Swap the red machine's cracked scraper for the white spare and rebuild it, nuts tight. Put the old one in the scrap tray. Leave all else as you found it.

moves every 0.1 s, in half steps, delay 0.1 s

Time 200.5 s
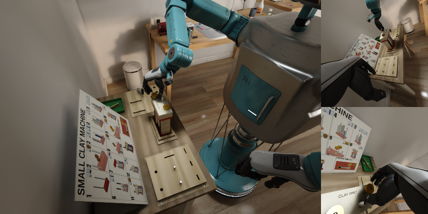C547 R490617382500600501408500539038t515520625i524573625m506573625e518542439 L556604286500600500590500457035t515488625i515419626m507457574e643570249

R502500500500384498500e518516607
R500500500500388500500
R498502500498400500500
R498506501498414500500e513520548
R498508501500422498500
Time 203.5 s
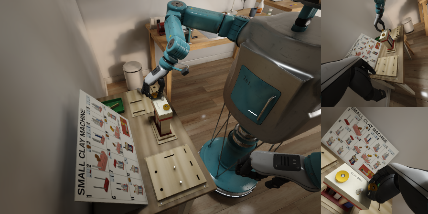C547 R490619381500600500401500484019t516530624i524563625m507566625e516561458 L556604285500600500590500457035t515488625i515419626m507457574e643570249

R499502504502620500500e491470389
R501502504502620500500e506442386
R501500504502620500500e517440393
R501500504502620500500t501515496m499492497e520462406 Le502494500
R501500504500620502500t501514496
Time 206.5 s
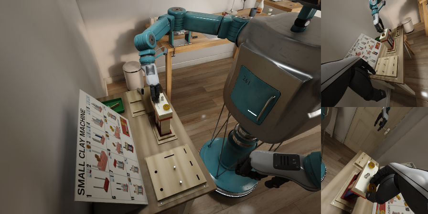C547 R490619382500600501523501403023t515527624i524565626m506565625e518570465 L556604286500600500590500457035t515488625i515419626m507457574e643571249

Rt500508498i500497499m500498499
Rt500516496i499495498m500497498
Rt501517495i499494497m500494497
R500500500501528502500i499492498m500493497
R500500500501568502500i499492498
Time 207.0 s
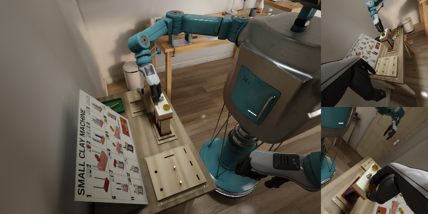C547 R490619382500600500538500407020t516528624i524563625m506563625e516571462 L556604286500600500590500457035t515488625i515419626m507457574e643571249

R500500500500590502500e523468549
R500500500498590500500t501515496
R500500500498584500500
R500500500500582500500e508472510
R500500500500584500500e500470492
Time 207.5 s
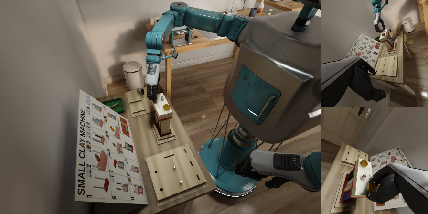C547 R490619381499600501468501405020t514528624i524562625m506563625e521565472 L556604286500600500590500457035t515488625i515419626m507457574e643570249

R500500500500584500500
R500500500500590500500
R500502502500602500500e476486437
R500502502500614502500
R500500502500620502500e472484399
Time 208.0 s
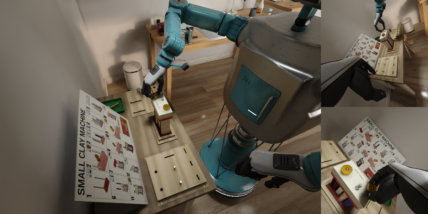C547 R490619381500600501409500459019t514529624i524563625m506564625e519559464 L556604286500600500590500457035t515488625i515419626m507457574e643570249

R500500500500620500500
R500502500500620500500t503515496m500492497e485496390
R502502500502620500500e499472391
R502502500502618500500e513446390
R502500500502620500500e524450399 Le502498500
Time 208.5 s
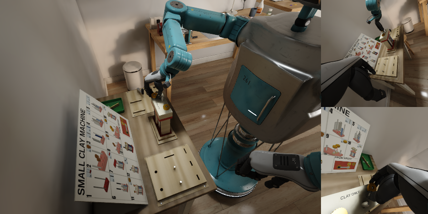C547 R490619381500600500422500563020t515528624i524563625m506564625e514555436 L556605286500600500590500457035t515488625i515419626m507457574e643570249

R502500500500620502500e519484418
R500500500500596502500t501508498i499495499m500496499
R500498500500550500500t500501500i500499500m500499500
R502496500t500499500i500501500m500501500
R502494500t500499500i500502500m500502500
